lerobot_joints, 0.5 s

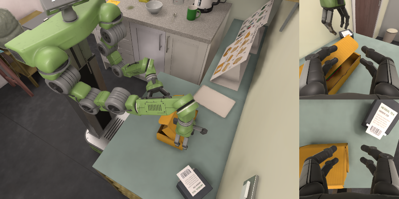R joints -8 43 60 14 53 -140 152, 669 -120 186, 13 0 -99, 0 -100 0, 59, tips 18 -38 146, 18 37 146, -18 38 147, -18 -38 146. L joints -11 -35 53 113 57 -81 78, 490 -15 188, 67 -66 -34, -73 -67 -14, 59, tips 19 38 146, 18 -37 146, -18 -38 147, -18 38 146. Torso joints 579. Base. Camera 715 -492 976, -31 50 -81, 88 48 -4
{"right_j1.pos": -8.0, "right_j2.pos": 42.6, "right_j3.pos": 60.0, "right_j4.pos": 14.0, "right_j5.pos": 53.2, "right_j6.pos": -140.4, "right_j7.pos": 151.7, "right_grip.pos": 47, "right_thumb_x.pos": 18.3, "right_thumb_y.pos": -37.7, "right_thumb_z.pos": 146.4, "right_index_x.pos": 18.4, "right_index_y.pos": 37.3, "right_index_z.pos": 146.2, "right_middle_x.pos": -18.4, "right_middle_y.pos": 37.9, "right_middle_z.pos": 146.6, "right_ring_x.pos": -18.4, "right_ring_y.pos": -37.9, "right_ring_z.pos": 146.3, "left_j1.pos": -10.9, "left_j2.pos": -35.1, "left_j3.pos": 53.3, "left_j4.pos": 113.2, "left_j5.pos": 57.3, "left_j6.pos": -81.0, "left_j7.pos": 77.9, "left_grip.pos": 47, "left_thumb_x.pos": 18.7, "left_thumb_y.pos": 37.7, "left_thumb_z.pos": 146.3, "left_index_x.pos": 18.4, "left_index_y.pos": -37.4, "left_index_z.pos": 146.4, "left_middle_x.pos": -18.4, "left_middle_y.pos": -38.0, "left_middle_z.pos": 146.6, "left_ring_x.pos": -18.4, "left_ring_y.pos": 37.8, "left_ring_z.pos": 146.3, "t1.pos": 579.0, "forward.pos": 0.0, "left.pos": 0.0, "turn_left.pos": 0.0}

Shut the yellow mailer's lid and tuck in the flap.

{"right_j1.pos": -19.0, "right_j2.pos": 44.6, "right_j3.pos": 50.1, "right_j4.pos": 16.8, "right_j5.pos": 44.8, "right_j6.pos": -130.6, "right_j7.pos": 155.4, "right_grip.pos": 47, "right_thumb_x.pos": 18.3, "right_thumb_y.pos": -38.3, "right_thumb_z.pos": 146.3, "right_index_x.pos": 18.4, "right_index_y.pos": 37.7, "right_index_z.pos": 146.2, "right_middle_x.pos": -18.4, "right_middle_y.pos": 38.1, "right_middle_z.pos": 146.1, "right_ring_x.pos": -18.4, "right_ring_y.pos": -38.2, "right_ring_z.pos": 146.4, "left_j1.pos": -10.8, "left_j2.pos": -35.5, "left_j3.pos": 54.4, "left_j4.pos": 112.5, "left_j5.pos": 57.6, "left_j6.pos": -81.1, "left_j7.pos": 77.8, "left_grip.pos": 47, "left_thumb_x.pos": 18.7, "left_thumb_y.pos": 37.7, "left_thumb_z.pos": 146.2, "left_index_x.pos": 18.4, "left_index_y.pos": -37.7, "left_index_z.pos": 146.4, "left_middle_x.pos": -18.4, "left_middle_y.pos": -38.8, "left_middle_z.pos": 146.9, "left_ring_x.pos": -18.4, "left_ring_y.pos": 37.9, "left_ring_z.pos": 146.2, "t1.pos": 577.4, "forward.pos": 0.0, "left.pos": 0.0, "turn_left.pos": 0.0}
